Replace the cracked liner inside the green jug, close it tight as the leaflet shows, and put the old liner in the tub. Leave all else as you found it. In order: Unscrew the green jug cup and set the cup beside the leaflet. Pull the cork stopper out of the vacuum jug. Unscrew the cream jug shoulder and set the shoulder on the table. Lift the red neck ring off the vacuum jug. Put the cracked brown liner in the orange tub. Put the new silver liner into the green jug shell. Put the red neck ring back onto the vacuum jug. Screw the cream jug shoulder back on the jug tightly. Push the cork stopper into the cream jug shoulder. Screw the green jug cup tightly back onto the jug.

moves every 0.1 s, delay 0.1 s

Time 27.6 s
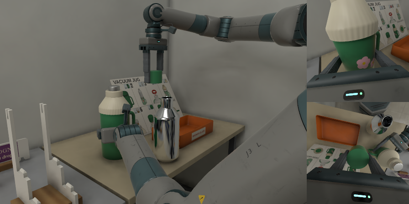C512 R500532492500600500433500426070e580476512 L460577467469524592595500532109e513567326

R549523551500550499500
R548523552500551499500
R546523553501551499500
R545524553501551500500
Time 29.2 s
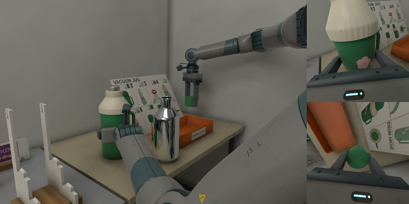C512 R552574559500600499469501595070e623486516 L460577467469524592595500532109e513567326

R520546525502522500500
R514534517502515500500
R509523510501509500500
R505512504501505500500
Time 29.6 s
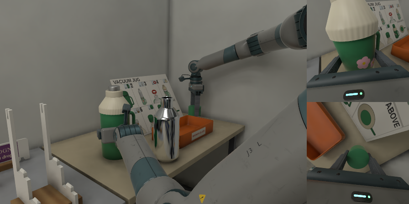C512 R557588567500600500492500600070e620490516 L460577467469524592595500532109e513567326

R503505501
hold
hold
hold
R501505499
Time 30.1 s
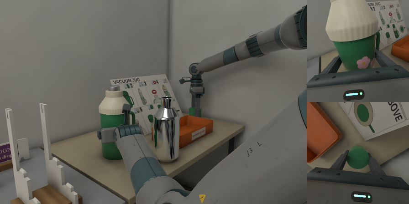C512 R558591568500600500495500600070e619491516 L460577467469524592595500532109e513567326

R501512498499500501500
R501516498
R501515498500500501500
R501512499
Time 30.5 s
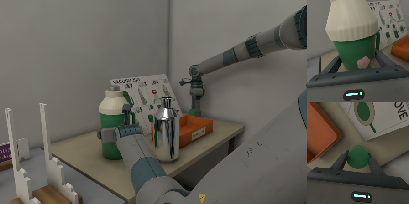C512 R559594568500600499495501600070e618492516 L460577467469524592595500532109e513567326

R500510498
hold
hold
R501500499
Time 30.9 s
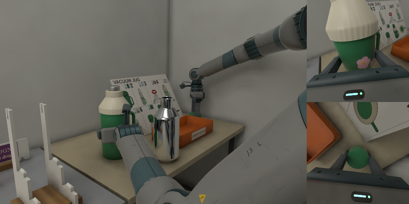C512 R558598568500600500495500600070e617494516 L460577467469524592595500532109e513567326

hold
hold
R501499499500500500521
hold
hold
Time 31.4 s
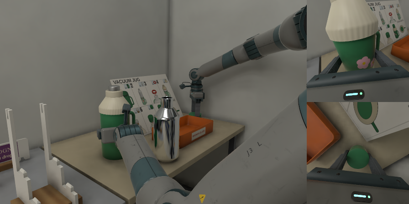C512 R559598568500600500495500600088e616494516 L460577467469524592595500532109e513567326

hold
R500492499
R500480499
R500467499
R499457497
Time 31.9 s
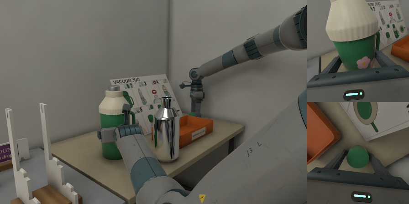C512 R559597568500600500495500600091e617493516 L460577467469524592595500532109e513567326

R494454491501500500500
R484455480502501501500
R473459468504502501497
R465462459505503502500e506488501
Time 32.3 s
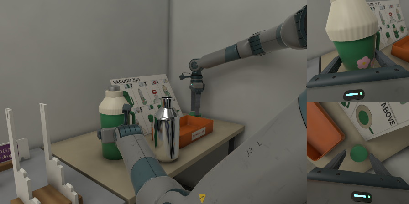C512 R557583566499600501495499600091e622489516 L460577467469524592595500532109e513567326

R459465453506504503500
R457467450506504504500
R456468449506505505497
R456468448506505506500
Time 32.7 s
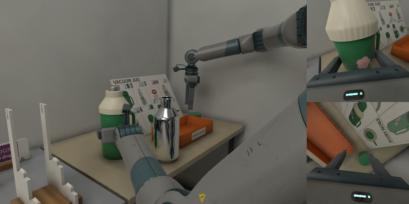C512 R545572552497600507499493600088e624486516 L460577467469524592595500532109e513567326

R455469448506505507500
R455469448506505508500
R454469448506505509495
R454468448505505510500
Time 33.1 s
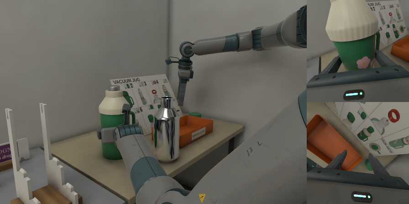C512 R530563536490598515506485599085e621485516 L460577467469524592595500532109e513567326

R454468448505505512500
R454468448504505512500e470495502
R453468448503505513496e468494501
R453468448502505513500e464493501
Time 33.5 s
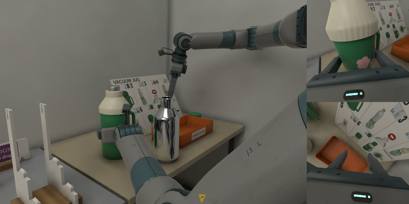C512 R516553520480595522514481597080e614484517 L460577467469524592595500532109e513567326

R453468447501504514500
R453468447500504514500
R453468447499504514496
R453468446498504514500
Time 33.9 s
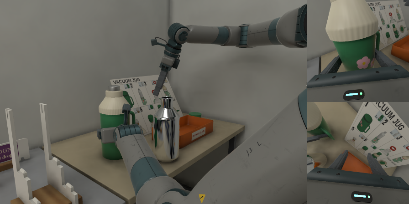C512 R501543504468591525522481596076e602482517 L460577467469524592595500532109e513567326

R453469446497503514500
R453469445496502513500e453494491
R453470445496502512497e452493490
R453471444496502512500e448493486
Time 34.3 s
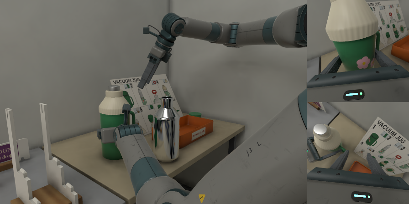C512 R486534487456586524528487595072e588481515 L460577467469524592595500532109e513567326

R453474444496501511500e448494484
R454479445495501510500
R459484451496501508500
R468490460497501506500
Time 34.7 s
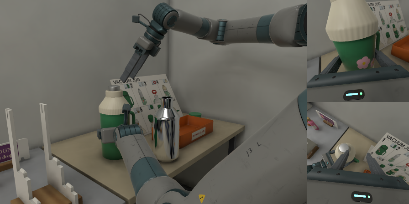C512 R471525470446581521531495595069e572479510 L460577467469524592595500532109e513567326

R479495472498500504500
hold
R496499493
R499499497
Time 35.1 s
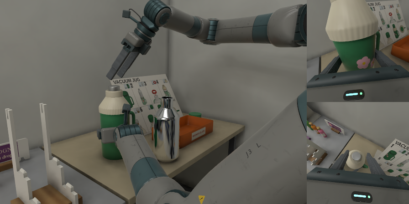C512 R462523460442579520532500595069e562479505 L460577467469524592595500532109e513567326

hold
hold
hold
R498506500
R495513500500500500497
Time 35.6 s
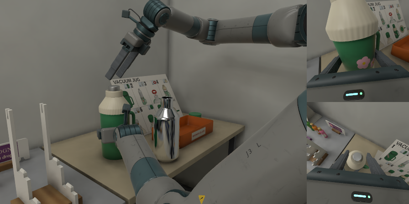C512 R462523459442579519531500595069e561479505 L460577467469524592595500532109e513567326

R494520501
R495522500500500500492
R497520499
R499515499
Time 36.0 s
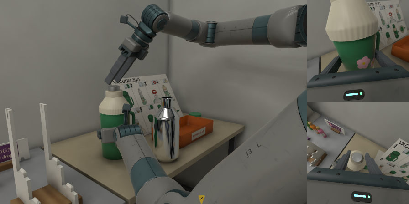C512 R460529460442579519531500595058e561482505 L460577467469524592595500532109e513567326

R500509499
hold
hold
hold
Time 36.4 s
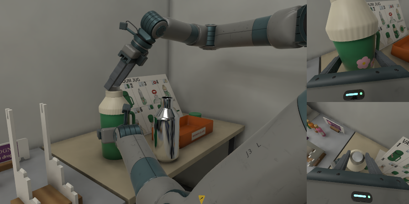C512 R459533460442579519531500595058e560485505 L460577467469524592595500532109e513567326

R501499498500500500460
R501499498500500500460
R501498499500500500460
R500498498500500500490
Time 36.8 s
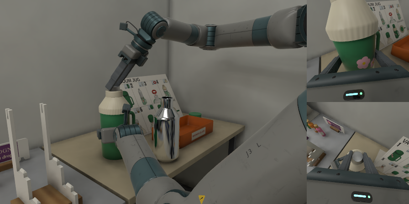C512 R459533460442579519531500595040e561485505 L460577467469524592595500532109e513567326

R500498498500500500490
R500498498500500500490
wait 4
R501490498e499492500
R501482498
R500474499
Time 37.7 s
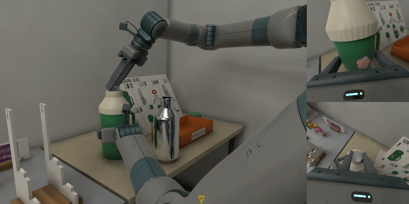C512 R459533460442579519532500595040e560484505 L460577467469524592595500532109e513567326

R497471501500499500500
R485473509501498500500
R471479517501496500500
R456492525500494500500
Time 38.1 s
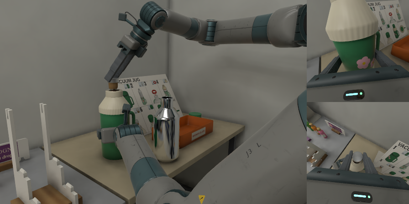C512 R458525461442579518531500595040e560480505 L460577467469524592595500532109e513567326

R448506529500492500500e485507492
R446522531500490500500e483514491
R448532530501489501500e483519490
R452542527501488501500e483524489
